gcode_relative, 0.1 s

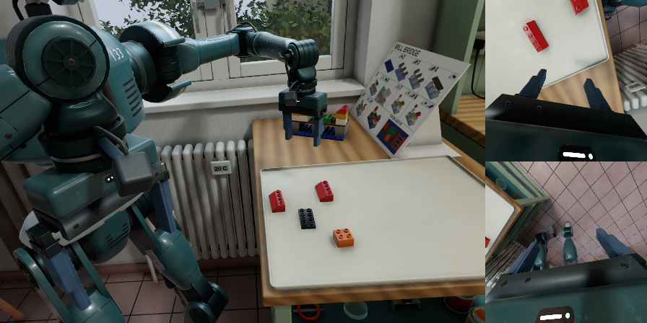R 376 -178 1075, 0 0 -100, 0 -100 0, 110. L 350 381 975, 0 1 -100, -99 14 0, 73. Base. Camera 636 -314 1315, -50 73 -47, 84 53 -9

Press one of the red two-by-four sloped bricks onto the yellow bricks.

T2 G91 G1 X-0.8 Y-23.4 Z-2.6 A-0.1 B0.1 C-8.7 S73.3
